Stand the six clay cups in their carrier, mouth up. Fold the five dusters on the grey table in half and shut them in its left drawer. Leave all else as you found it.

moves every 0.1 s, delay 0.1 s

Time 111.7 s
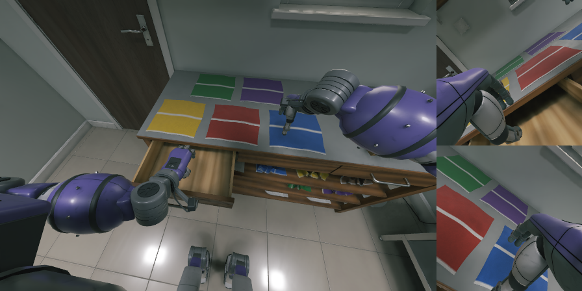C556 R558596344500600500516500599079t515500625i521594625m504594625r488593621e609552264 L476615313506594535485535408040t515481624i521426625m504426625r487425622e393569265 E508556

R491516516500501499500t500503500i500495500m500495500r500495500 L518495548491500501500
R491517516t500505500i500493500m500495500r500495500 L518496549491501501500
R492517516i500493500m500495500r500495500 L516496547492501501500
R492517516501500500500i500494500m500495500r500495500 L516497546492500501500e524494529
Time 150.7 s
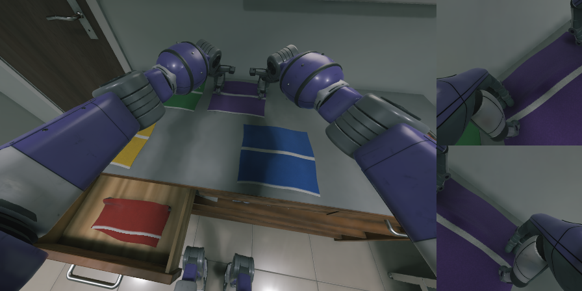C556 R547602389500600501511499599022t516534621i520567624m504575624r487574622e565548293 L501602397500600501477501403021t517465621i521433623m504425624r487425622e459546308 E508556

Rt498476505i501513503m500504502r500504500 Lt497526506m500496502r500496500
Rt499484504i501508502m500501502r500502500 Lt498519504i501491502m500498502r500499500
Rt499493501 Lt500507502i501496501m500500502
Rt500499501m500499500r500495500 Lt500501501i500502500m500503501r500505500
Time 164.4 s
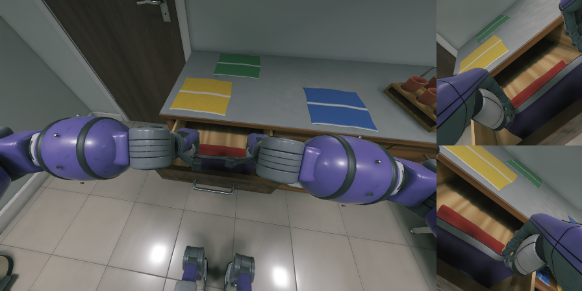C556 R525602308500600501511499599000t514548621i521559626m503556624r488553622e597561268 L480602312501600501477501403000t514452621i517441626m503445624r487449621e398555282 E508556

R501514503 L500514503
R501516506 L500516506
R502515508 L500515509
R502514509 L501515511
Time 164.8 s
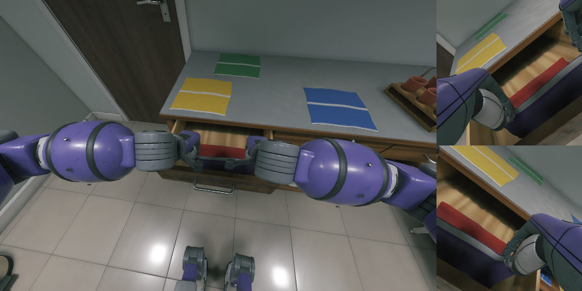C556 R525607309500600501511499599000t514548621i521559626m503556624r488553622e597563267 L480607313500600501477501403000t514452621i517441626m503445624r487449621e398556281 E508556

R502514510 L501514512
R502514512 L502514513
R502514512 L501514514
R503514513e499499501 L502514515
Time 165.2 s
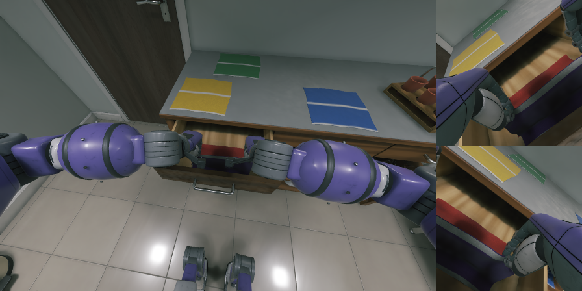C556 R526612314500600501511499599000t514548621i521559626m503556624r488553622e596564266 L481612318501600501477501403000t514452621i517441626m503445624r487449621e400558281 E508556

R503514513 L502514515
R503513513 L502514515
R502514512 L501514514
R502513513 L501513514e506501505
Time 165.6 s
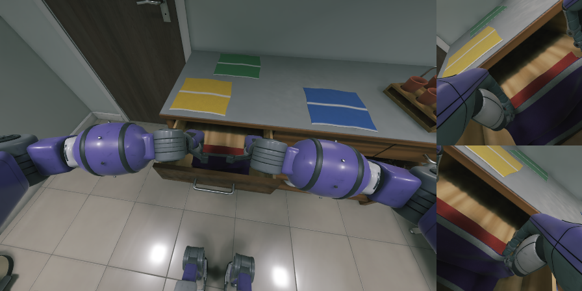C556 R527618318500600501511499599000t514548621i521559626m503556624r488553622e596565267 L482618324500600501477501403000t514452621i517441626m503445624r487449621e402560282 E508556

R503514513 L501514515
R503514513 L501514515
R502514513 L501514515
R502514513 L502514515
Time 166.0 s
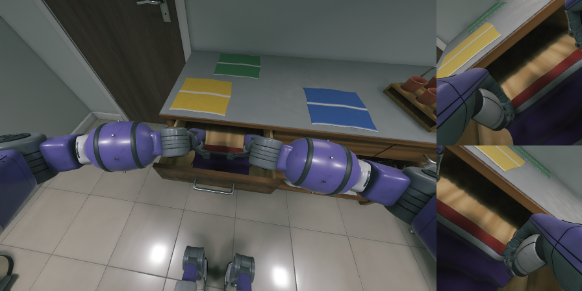C556 R527623324500600501511499599000t514548621i521559626m503556624r488553622e594566267 L483623329500600501477501403000t514452621i517441626m503445624r487449621e404561284 E508556

R503514512 L502513515
R503512511 L501511512
R502509509 L501509510
R501505505 L500506506
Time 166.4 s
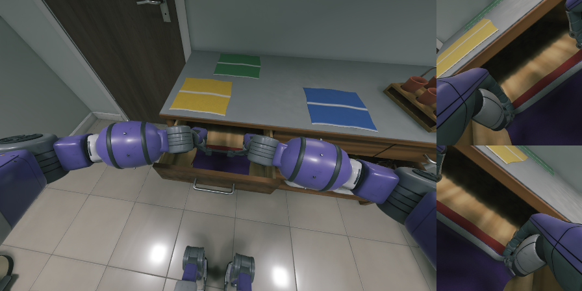C556 R528628328500600501511499599000t514548621i521559626m503556624r488553622e592567268 L484628335500600501477501403000t514452621i517441626m503445624r487449621e407563285 E508556

hold
L499501501
hold
Rt504520489
Rt503511495i500487495m501498499r500504500 Lt503488494i503514494m501501499r500495501
R501501501t501492501i500500498m501506500r500507499 Lt502508501i503501498m501492501r500488501
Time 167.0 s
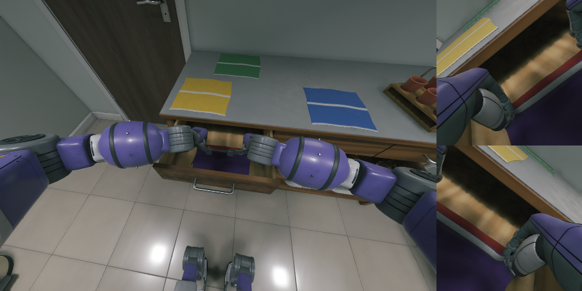C556 R528628329500600501511499599000t514548621i521559626m503556624r488553622e592568268 L484628336501600501477501403000t514452621i517441626m503445624r487449621e408564285 E508556

Rt500478504i500509500m500512501r500512500 Lt500522503i502491499m501487501r500484500
Rt500476504i500511500m500512501r500508499 Lt499525504i500490500m500487501r500490499
Ri500509501r500510500 Lr500492500
Rt500494500m500502500 Lt500506500m500497500r500496500
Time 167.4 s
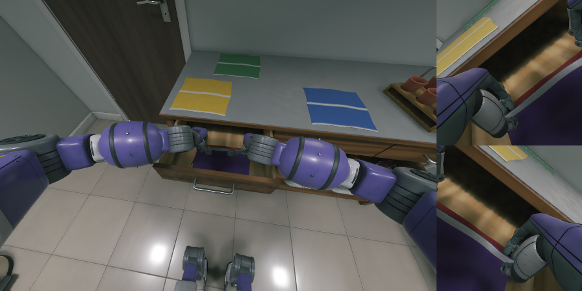C556 R529629329500600501512499599022t515530624i521566625m504567625r488563621e592568268 L483629336500600501477501403022t515470624i521434625m504433625r487434621e408564285 E508556

Lt500501500
hold
hold
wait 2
R500495499 L500495499
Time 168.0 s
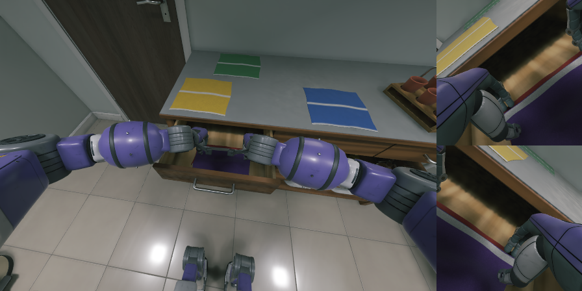C556 R528629329500600501511499599030t515524624i521570625m504569625r488570621e592568268 L483629336500600501477501403031t515476625i521430625m504430625r487430622e408564285 E508556

R499490497e503494503 L500490498
R499486497 L500485498
R500484498t500498500i500501500m500502500r500502500 L500483498t500501500i500498500m500499500r500498500
R501480500 L499481499
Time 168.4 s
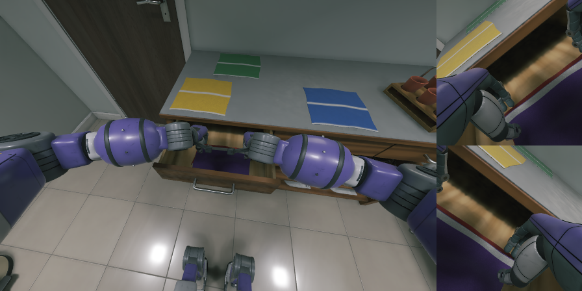C556 R528624328500600501511499599030t515524624i521570625m504569625r488570621e592566269 L483624335500600501477501403031t515476625i521430625m504430625r487430622e407562286 E508556

R500478500t500497500i500502500m500503500r500503500 L500479499t500502500i500498500m500498500r500497500e497489504
R500475500i500502500 L500475500t500502500i500498500m500498500e497487505
R500473500t500498500i500503500m500502500r500502500 L500473500t500503500m500498500r500498500e497487505
R500470500t500498500m500502500r500502500 L500470501t500503500i500498500m500498500r500498500
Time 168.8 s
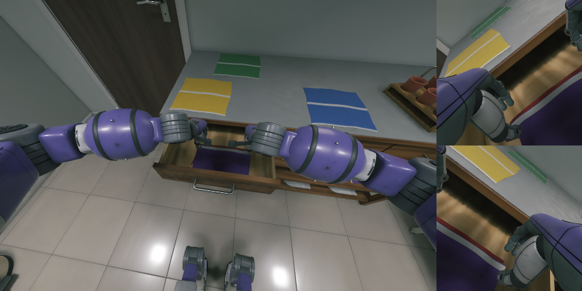C556 R528615328500600501511499599036t515521624i521572626m504572625r487573622e594563270 L483615335500600501477501403036t515478624i521428625m504428625r487427622e405558287 E508556

R500470500t500498500 L500471500
R500481500i500501500 L500481500
R500493500 L500492500m500499500
hold
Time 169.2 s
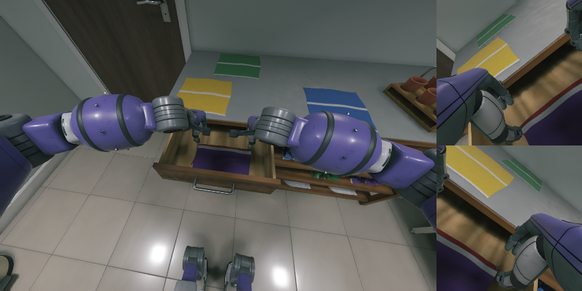C556 R528605328500600501511499599040t515520624i521574626m504574625r487575622e595558272 L483605335500600501477501403040t515481624i521426625m504426625r487425622e404554289 E508556

hold
R503486505t500497500i500503500m500503500r500503500e502490504 L502486506t500502500i500497500m500498500r500498500
R506472511e504483507 L503473511
R509468515t500495500i500504500m500505500r500505500e504481507 L505468515t500505500i500495500m500495500r500495500
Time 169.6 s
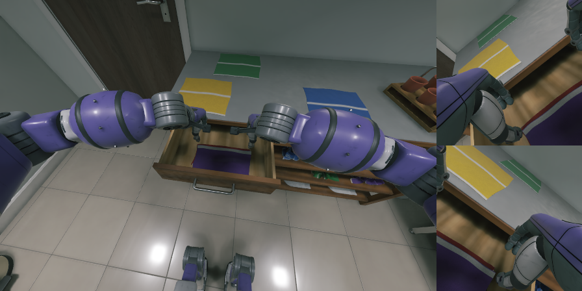C556 R529601330500600501511499599043t515518624i521576626m504576625r487576622e595557272 L484601336500600501477501403042t515482624i521424625m504425625r487424622e405553289 E508556

R510473515i500503500m500503500r500503500 L505473516
R510478516 L506478517
R511481518 L505482519
R512485520 L506485520
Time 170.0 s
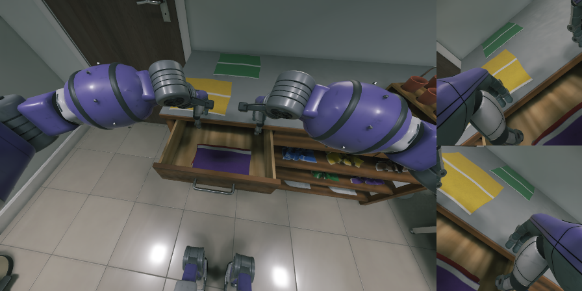C556 R533591336500600501511499599050t515514624i521579626m504579625r487580622e597550275 L486591343500600501477501403050t515486624i521421625m504420625r487420622e407548293 E508556

R513486522 L507486522
R514490523 L508489524e514492511
R514493522 L507493524e513493510
R509496514 L504497515
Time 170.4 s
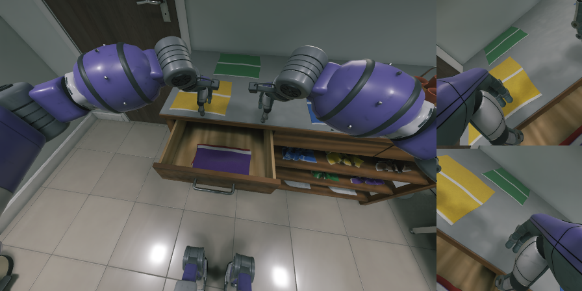C556 R539586345500600500511500599050t515514624i521579626m504579625r487580622e597547276 L489585353500600501477501403051t515486624i521421625m504420625r487420622e413546298 E508556

R503499505 L502499505
hold
hold
B501500500
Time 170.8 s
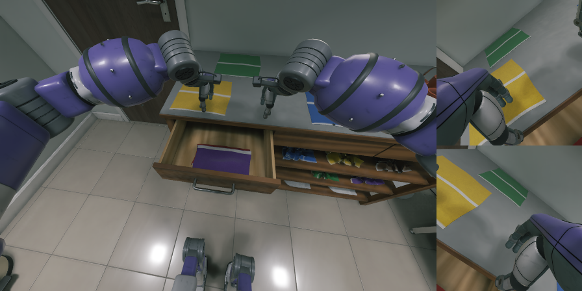C556 R540585348500600501511499599050t515514624i521579626m504579625r487580622e597546276 L490585355500600501477501403051t515486624i521421625m504420625r487420622e415545299 E508556

B507500500
B518501500
B531501500
B543502500
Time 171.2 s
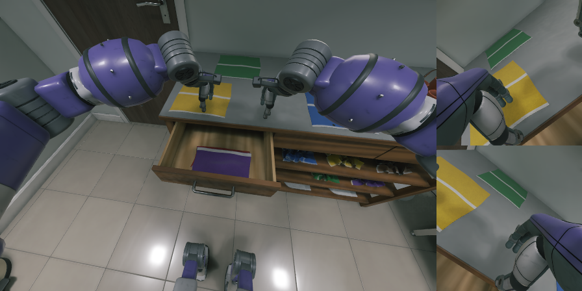C555 R540584348500600501511499599050t515514624i521579626m504579625r487580622e597546276 L490584356500600501477501403051t515486624i521421625m504420625r487420622e415545299 E508556

B553502500
L500501501 B560503500
B565503500
B567503500
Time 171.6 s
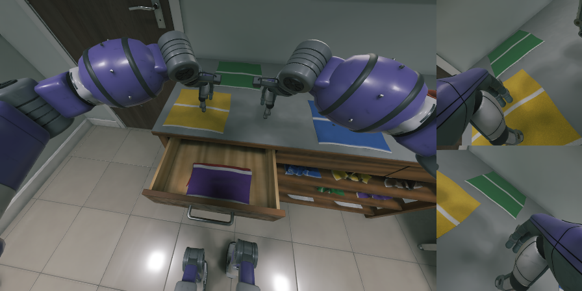C556 R540585348500600501511499599050t515514624i521579626m504579625r487580622e597546273 L489585355500600501477501403051t515486624i521421625m504420625r487420622e414545296 E508556

B564503500
B561503501
B555502501
B545502500
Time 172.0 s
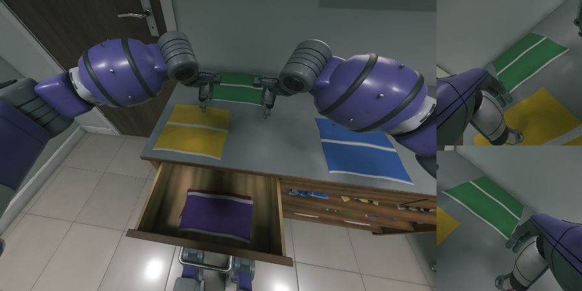C556 R540585348500600501511499599050t515514624i521579626m504579625r487580622e597546273 L489585355500600501477501403051t515486624i521421625m504420625r487420622e414545296 E508556

B534501500
B522501500
hold
hold
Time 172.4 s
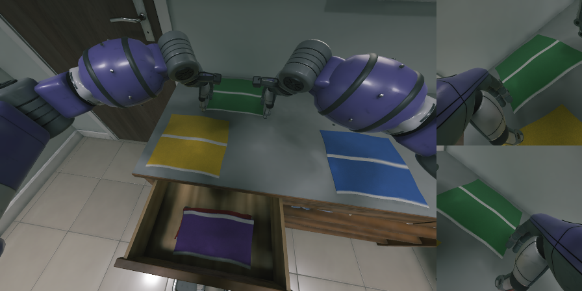C556 R540585348500600501511499599050t515514624i521579626m504579625r487580622e597546275 L489585355500600501477501403051t515486624i521421625m504420625r487420622e415545298 E508556

hold
hold
hold
hold
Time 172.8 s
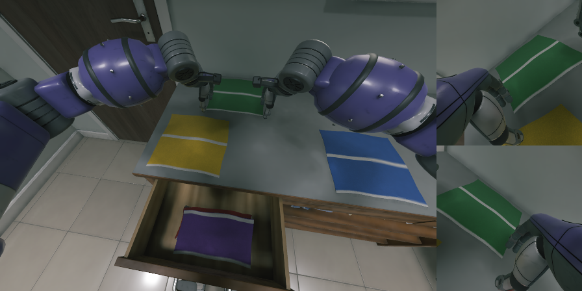C556 R540585348500600501511499599050t515514624i521579626m504579625r487580622e597546276 L490585355500600501477501403051t515486624i521421625m504420625r487420622e415545299 E508556

hold
hold
R502501513 L503501514
R504502527 L507502527
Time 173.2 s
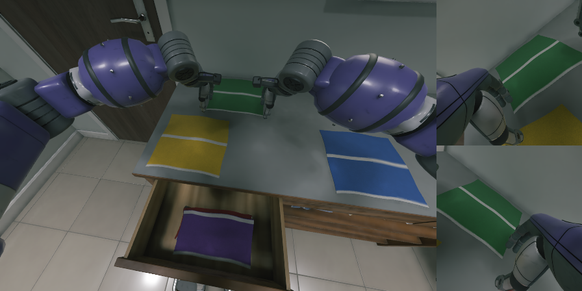C556 R540585348500600501511499599050t515514624i521579626m504579625r487580622e597546276 L490585356500600501477501403051t515486624i521421625m504420625r487420622e415545299 E508556

R504502533 L509502533
R504502532 L508502532
R504502529 L507503530
R504503528 L507504528
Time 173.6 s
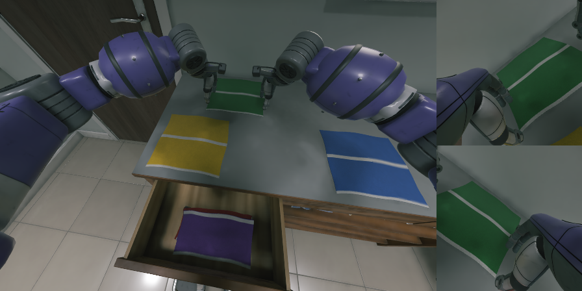C556 R542586361500600500511500599050t515514624i521579626m504579625r487580622e592546281 L493586369500600500477500403051t515486624i521421625m504420625r487420622e422545303 E508556

R503504527 L507504527
R503505525e485496511 L507504526
R503505523 L506504524
R503505522 L506505522e520495506
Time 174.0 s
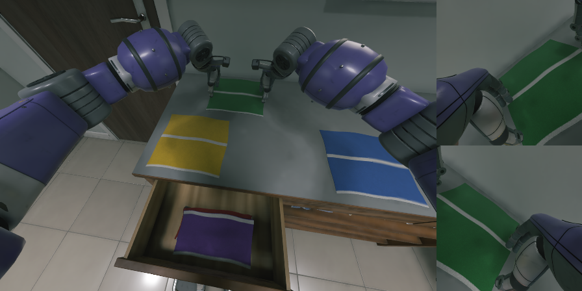C556 R543588372500600500511500599050t515514624i521579626m504579625r487580622e585545285 L496588380500600500477500403051t515486624i521421625m504420625r487420622e431544306 E508556

R503506521 L505506521
R502506520 L505506520
R502507519 L505507520
R502508520 L506507521
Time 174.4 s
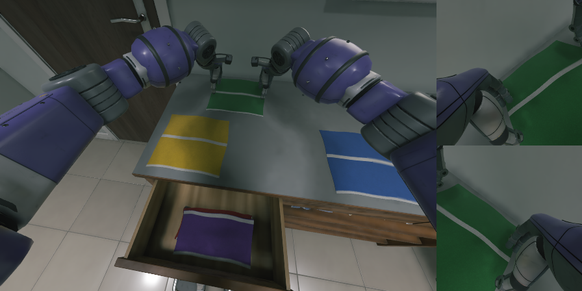C556 R544590381500600500511500599050t515514624i521579626m504579625r487580622e578544289 L498590389500600500477500403051t515486624i521421625m504420625r487420622e440543308 E508556

R503509519 L505509519
R502510517 L504510518
R502509515 L503510515
R502509513 L504510513
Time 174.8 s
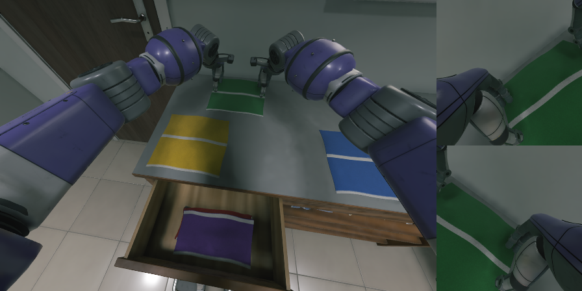C556 R545594388500600500511500599050t515514624i521579626m504579625r487580622e569544292 L500594396500600500477500403051t515486624i521421625m504420625r487420622e452542309 E508556

R501509509 L503509510
R500509506 L502509506
R500509503 L500508503
R500508501 L500508501
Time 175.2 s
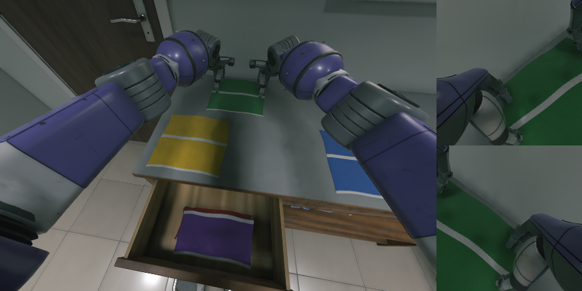C556 R546598392500600501511499599050t515514624i521579626m504579625r487580622e562543294 L501598400500600501477501403051t515486624i521421625m504420625r487420622e463541309 E508556

R501508500 L500508500
R500507500 L500508500
R500506500 L499508500
R500506500 L500507500
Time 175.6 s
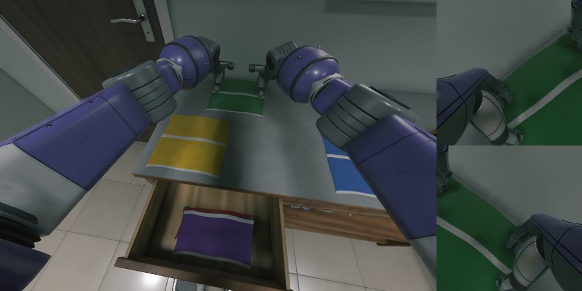C556 R546601392500600501511499599050t515514624i521579626m504579625r487580622e560544295 L501601400500600501477501403051t515486624i521421625m504420625r487420622e466542308 E508556

hold
R500503500 L500503500
L500503500t501500500
hold
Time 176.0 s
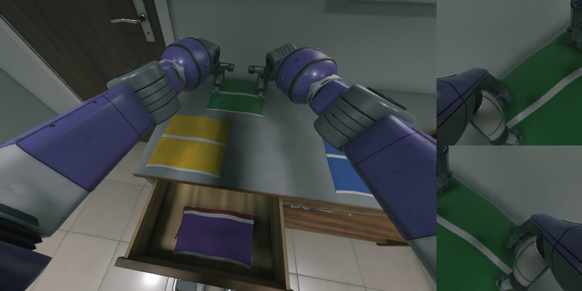C556 R546602392500600501511499599050t514514624i521579626m504579625r487580622e559545295 L501602400500600501477501403051t514486624i521421625m504420625r487420622e468542308 E508556

Lt502500500
Rt501503500i500497500m500497500r500497500 Lt502497500i500503500m500502500r500503500
Rt501507500m500499500r500494500 Lt502494500m500501500r500506500
Rt502517498i500491499m500496499 Lt502482497i500510498m500505499
Rt502526495i500487498m500493499 Lt503470493i500515497m500508498
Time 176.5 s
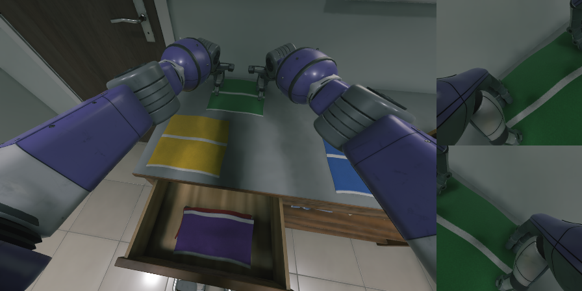C556 R546602392500600501511499599048t514515624i521577626m504579625r487576622e559545295 L501602400500600501477501403048t514485624i521423625m504421625r487424622e467542308 E508556

Rt503529493i499485497m500491499r500497500 Lt503469492i500516497m500510499r500503500
Rt502521494i499487497m500491499r500495500 Lt502481494i500512498m500510499r500506500
Rt499483504i500507501m500500501r500501500 Lt498521506i500491503m500500502r501500500
Rt498479506i501509503m500500502r500499500 Lt498523507i500490503m500500502r500501500
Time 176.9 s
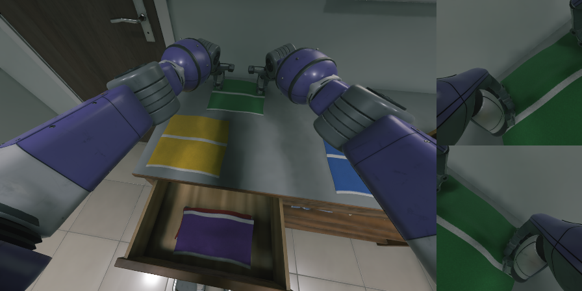C556 R546602392500600501511499599006t517544618i520561623m504570624r487571622e559545295 L501602400500600501477501403003t517454617i521440622m504430624r487429622e467542308 E508556

hold
Lt500506501i500495501m500500502
Rt499499501i500498500m500497500r500498500 Lt500500501i500501501m500502501r500503500
Rt500503500i500498500m500499500r500493500 Lt500496500i500502500m500501500r500506500
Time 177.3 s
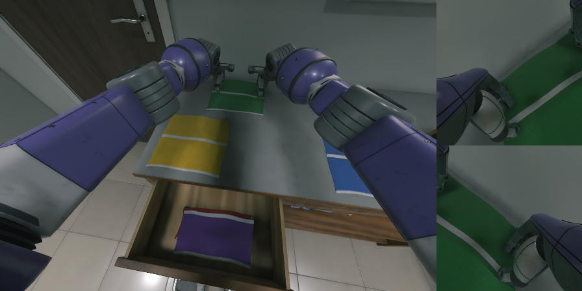C556 R546602392500600501511499599028t516526624i521569625m504570625r487571622e559545295 L501602400500600501477501403030t515475624i521430625m504431625r487429622e467542308 E508556

Rt500511498i500493499m500496499 Lt501487497i500507498m500503498r500506500
Rt501519495i500489497m500494498 Lt501480495i500511497m500506498r500505500
Rt502520494i500489497m500492498r500498500 Lt502481494i500510497
Rt502519492i499489496m501491497r500497500 Lt502480492i500512496m500508498r500502500
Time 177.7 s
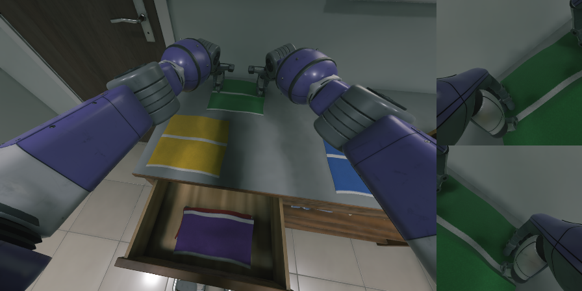C556 R546602392500600501511499599008t516540621i521560623m504567624r487564622e559545295 L501602400500600501477501403009t516460621i521439623m504433624r487436622e467542308 E508556

Rt501510496i499493498m501493498r500497500 Lt501487495i500508498r500502500
Rt498484506i500507503m500503502r500501500 Lt498518506i500493503m500499502r500498500
Rt499484506i501505503m499503503r500499500 Lt499513505i500495502m500497502r500502500
Rt499489504i501506502m499504502r500498500 Lt500501501i500501500m500500501r500504500
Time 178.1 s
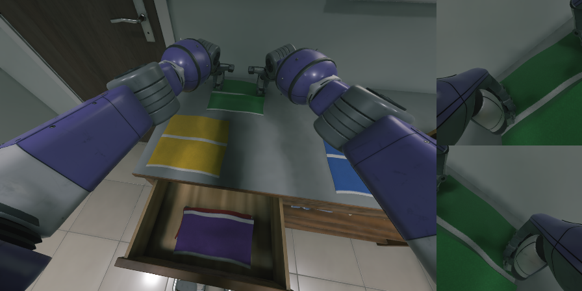C556 R546602392500600501511499599005t516541622i520558624m504562624r487563622e559545295 L501603400500600501477501403004t516459621i521442623m504439624r487436622e467542308 E508556

Rt500502500i500501500m500500501r500496500 Lt500504501i500496501m500498501r500503500
Rt501509498i500497499m500498500 Lt500498500i500500501m500500501r500502500
Rt501513496i500494498m500497499 Lt501493498i500503499m500501500r500501500
Rt502520492i500489497m500494498r500499500 Lt502480492i499510497m500505499
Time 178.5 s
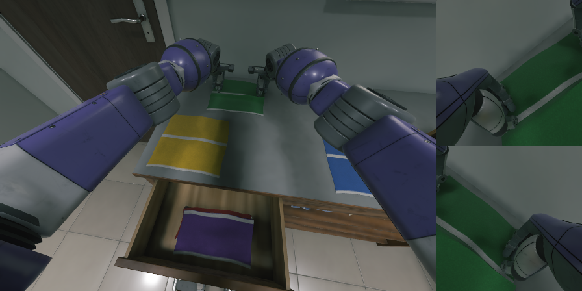C556 R546602392500600501511499599004t516541622i521558624m504562625r487559622e559545295 L501602400500600501477501403007t516461622i521441624m504439624r487440622e467542308 E508556

Rt503521489i499488495m500492497r500499500 Lt503476489i499513495m500507498r500502500
Rt503518491i499488495r500499500 Lt502482491
Rt500491505i500500502m500501503r500495500 Lt499510505i500499502m500499502r500505500
Rt500491505m500501503r500495500 Lt500510506m500500503r500505500
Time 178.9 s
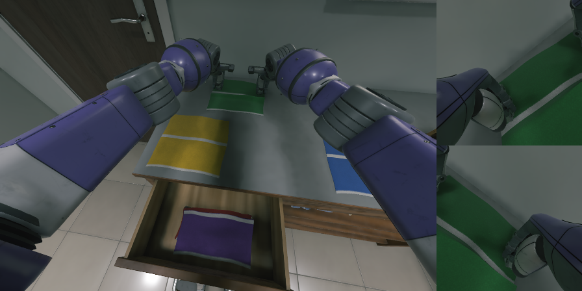C556 R546602392500600501511499599000t515549619i521556624m504556622r487558622e559545295 L501602400500600501477501403000t515450619i521443624m504444623r487442622e467542308 E508556

Rt500494504i500499501m500499502r500495500 Lt500507504i500501501m500501502r500506500
Rt500501501i500496500m500496500r500495500 Lt500499502i501503501m500504501r500506500
Rt500503501i500495500m500496500r500495500 Lt500497500i501504500m500505500r500506500
R500502500t500504500i500495500m500495500r500495500 L499502500t500495500i500505500m500505500
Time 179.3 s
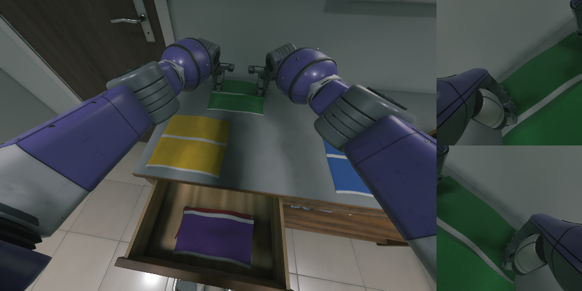C556 R546602392500600501511499599000t515542624i521554626m504555625r487551622e559545295 L501602400500600501477501403000t515458625i521445626m504445626r487450622e467542308 E508556

R500497500t500505500i500493499m500495501 L499497500t500495499i500506499m500501499
R500491500i500494498m500495500 L499490500t500496500i500506499
R501485500t501506498i499493498m500497499 L500484500t501495499i500506498m500501499
R500484499t502513496i499492497m500496498 L501483499t501492497i499505498m500503499
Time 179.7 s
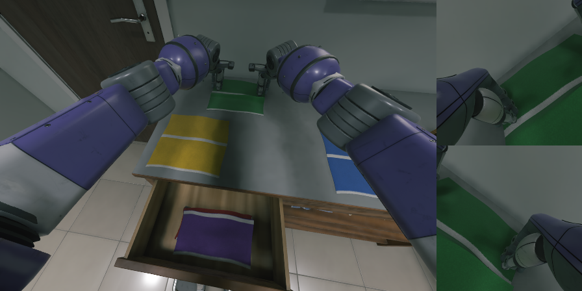C556 R546599392500600501511499599000t514541626i521550625m504550626r487547622e560544294 L501599400500600501477501403000t514457626i522448626m504446625r487453622e465542308 E508556

R499489496t501508497i500498499m500501499r500504500 L500489496t501497498i499500499m501500500r500496500
R498496493t501505498m501500499r500503500 L499496492t501499498i499502499m500501500
R498500490t501495499i500504499m500506500r500507500 L497500489t501507499i500494500m500495500r500491500
R499499489t501498499i499501499m500502500r500504500 L497499489t501504500i500499500m500498501r500495500
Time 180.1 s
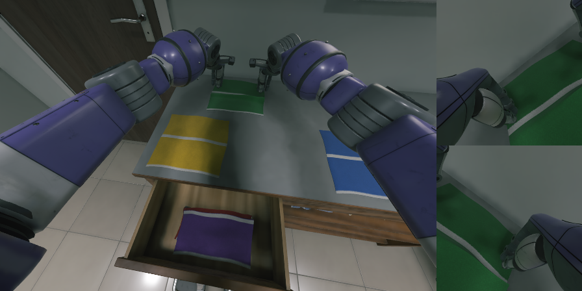C556 R545596390500600501511499599000t514543625i522552626m504551625r487550622e565544294 L500596398500600501477501403000t514457624i521447626m504448625r487449622e458542309 E508556

R499499489t501493499i499507500m500507500r500508500e517501495 L498499489t501508500i500493500m500493500r500492500
R498500490t500489500i499511500m500511500r500511500 L499500489t500512500i500490499m500489500r500492499e483500500
R499500493t500484500i500515500m500512499r500514500 L499500493t500516500i500485500m500485500r500488500e489498500
R500501498t500483500i500517500m500513500r500516500 L499501498t500518500i500483500m500484500r500486500
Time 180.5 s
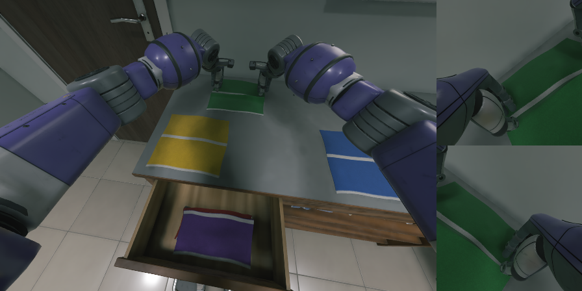C556 R545595386500600501511499599013t515533624i521561625m504561625r487561622e571545292 L499596393500600501477501403016t515469624i521438625m504437625r487439621e449544309 E508556

R500510500t500482500i500517500m500515500r500517500 L500509500t500518500i500483500m500483500r500483501
R500516500t500486500i500513500m500516501r500514500 L500516500t500512500
R500515500r500509500 L500515500r500490500
R500509500 L500510500
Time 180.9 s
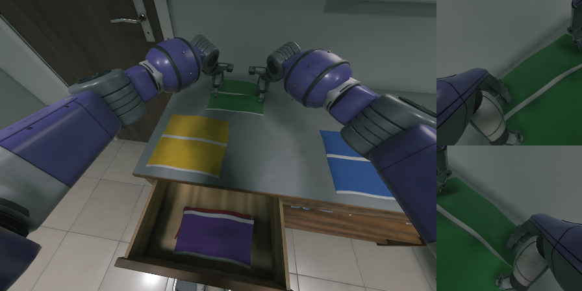C556 R545600385500600501511499599052t515513624i521580625m504579625r487581622e571547291 L499600393500600501477501403054t515488624i521419625m504418625r487421622e449545308 E508556

R500506500 L500507500
R500506500 L501506500
L501504500
hold
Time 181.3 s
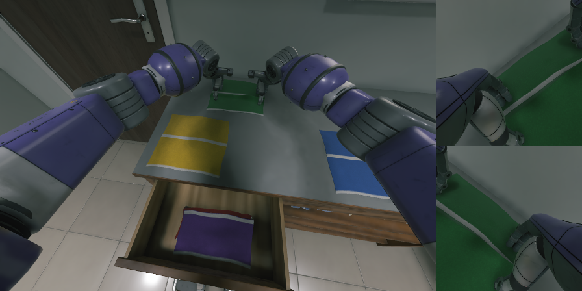C556 R545602386500600501511499599056t515511624i521582625m504582625r487583622e571548291 L499602393500600501477501403056t515489624i521418625m504418625r487417622e450547308 E508556

hold
Rt500505500i500498500m500499500r500495500 Lt501498500i500501500r500505500
Rt501513499i500494500m500497500r500493500 Lt501488499i499506500m500503500r500506500
Rt501521497i500489499m500494499 Lt502479497i499511499m500506499
Rt502523497i500489499m500493499r500497500 Lt502473495i499514498m500508499r500503500
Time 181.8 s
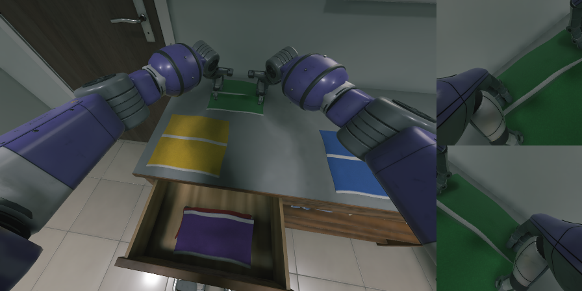C556 R545602386500600501511499599049t515516624i521578625m504581625r487578622e570548291 L500602393500600501477501403050t515485624i521422625m504418625r487422622e450547308 E508556

Rt502523495i500487498m500489499r500495500 Lt502474494i500515498m500511499r500505500
Rt501510498i500492499r500494500 Lt501488498i500509499r500507500
Rt500500501i500497500m500492500r500493500 Lt500500501i500503500m500508500r500508500
Rt499494503m500494500r500493500 Lt499506503m500506500r500508500
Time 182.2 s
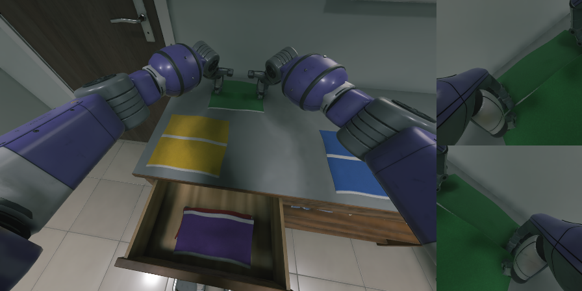C556 R545602386500600501511499599014t517540620i521564623m504573624r487571622e570548291 L500602393500600501477501403011t517458619i520437623m504427624r487428622e450547308 E508556

Rt499494502i500501501 Lt499507503i500499501
Rt499494502i500502501m500496500r500498500 Lt499507502i500498501m500504500r500502500
Rt499492502i500502501m500501500r500502500 Lt499510503i501496502m500501501r500498500
Rt500499501i500501500m500499500r500499500 Lt500504502i501497501m500500501r500501500
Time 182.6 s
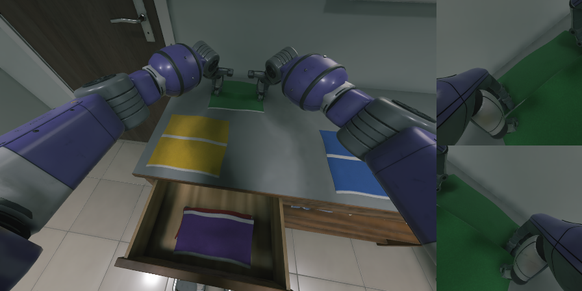C556 R545602386500600501511499599021t516532623i521566625m504571625r487566622e570548291 L500602393500600501477501403019t515467623i520435624m504429625r487434622e450547308 E508556

Rt500505499i500498499m500498499 Lt500497500i500501500m500501500
Lt500495499i500503499m500502499r500503500
Rt500507498i500496499m500497499 Lt500494498i500504499
Rt502516495i500492498m501495499 Lt501488496i500507498m501505499
